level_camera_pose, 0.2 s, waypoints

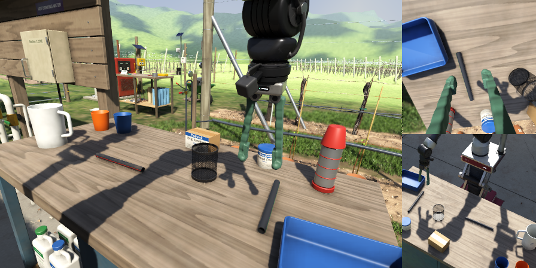R 126 183 402, 6 99 12, -88 -1 47, 52. Camera 345, 1 32 95, 100 -3 0
R531546350506599512412499547052

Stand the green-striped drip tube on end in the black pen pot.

R538556351508598516411500546052
